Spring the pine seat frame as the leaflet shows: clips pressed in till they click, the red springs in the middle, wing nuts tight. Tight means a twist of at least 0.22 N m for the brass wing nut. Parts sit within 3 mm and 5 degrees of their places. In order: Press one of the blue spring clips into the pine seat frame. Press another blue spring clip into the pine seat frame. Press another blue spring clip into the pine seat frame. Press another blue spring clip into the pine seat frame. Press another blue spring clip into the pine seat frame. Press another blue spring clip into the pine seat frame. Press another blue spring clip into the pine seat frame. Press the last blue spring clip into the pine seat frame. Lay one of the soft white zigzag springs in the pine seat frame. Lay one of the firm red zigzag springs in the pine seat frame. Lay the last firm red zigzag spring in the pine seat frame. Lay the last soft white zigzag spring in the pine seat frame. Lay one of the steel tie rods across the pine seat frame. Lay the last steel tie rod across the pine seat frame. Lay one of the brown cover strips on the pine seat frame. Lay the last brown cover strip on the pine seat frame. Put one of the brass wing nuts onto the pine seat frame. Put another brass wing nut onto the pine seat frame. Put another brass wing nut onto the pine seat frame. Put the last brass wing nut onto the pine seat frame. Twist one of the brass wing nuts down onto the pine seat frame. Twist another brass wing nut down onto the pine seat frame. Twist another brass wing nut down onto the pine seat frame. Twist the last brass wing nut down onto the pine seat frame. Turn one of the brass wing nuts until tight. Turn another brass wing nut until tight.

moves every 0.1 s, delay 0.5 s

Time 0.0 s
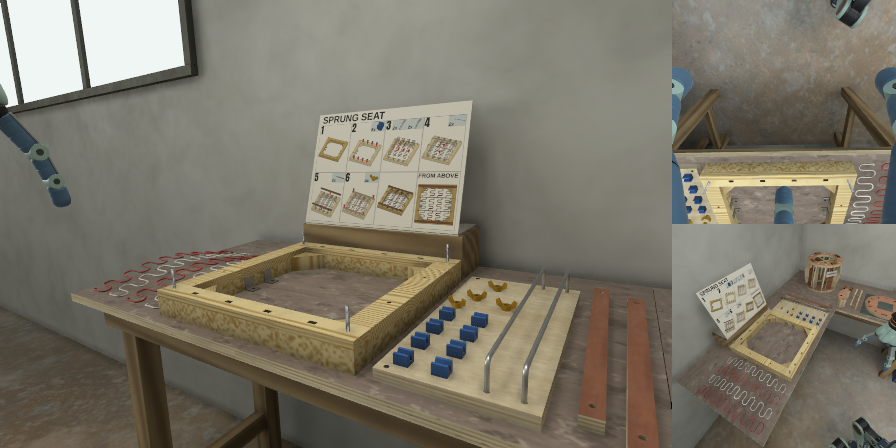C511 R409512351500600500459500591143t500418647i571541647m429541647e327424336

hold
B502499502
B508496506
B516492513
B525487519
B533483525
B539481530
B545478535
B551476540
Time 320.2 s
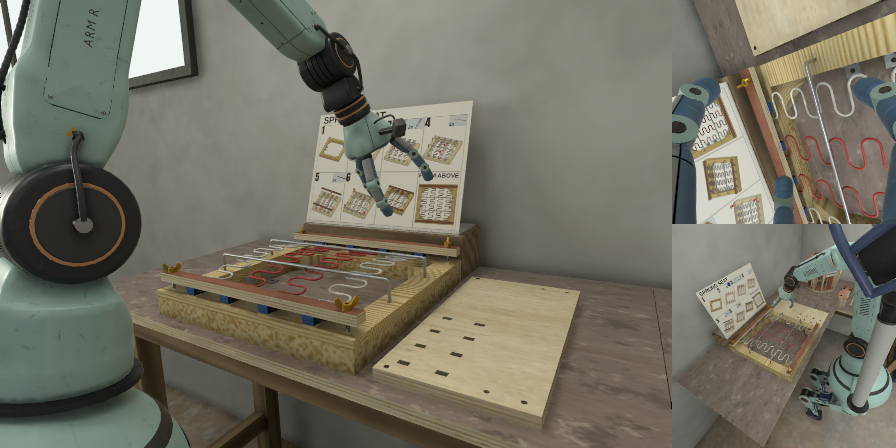C511 R526522444546587520412547498134t500427650i565538648m435538648e442427379

hold
hold
hold
hold
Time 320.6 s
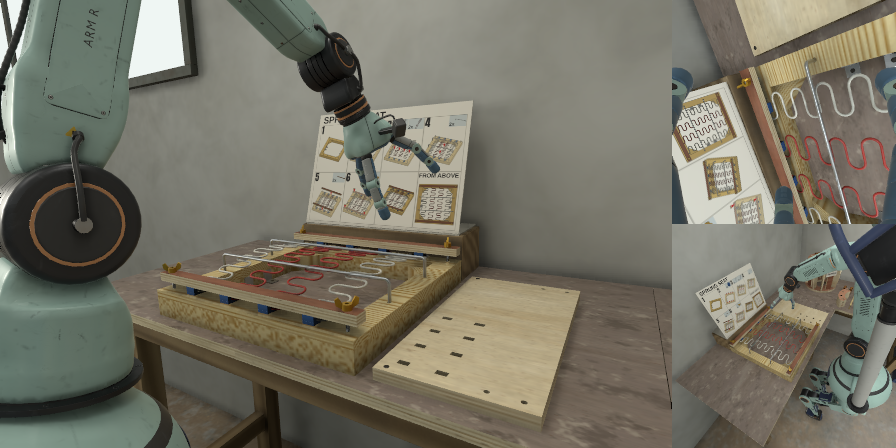C511 R526522444546587520412547498143t500418646i571541647m429541647e442427379

hold
hold
hold
hold
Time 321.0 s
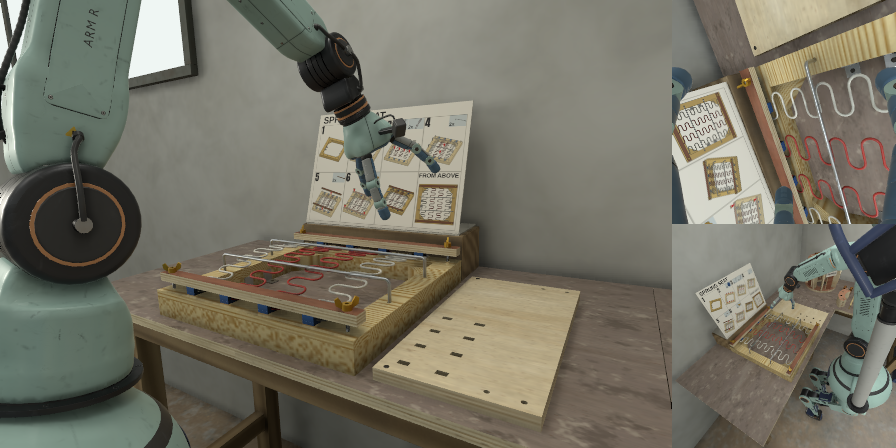C511 R526522444546587520412547498143t500418646i571541647m429541647e442427379

hold
hold
hold
hold
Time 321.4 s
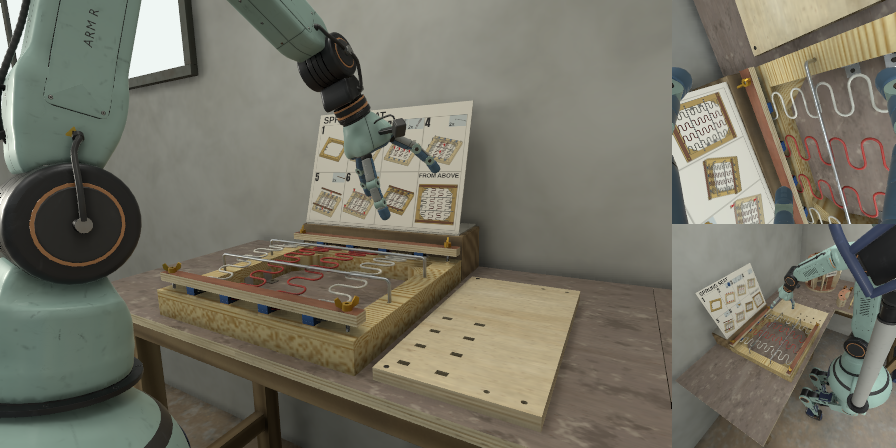C511 R526522444546587520412547498143t500418646i571541647m429541647e442427379

done
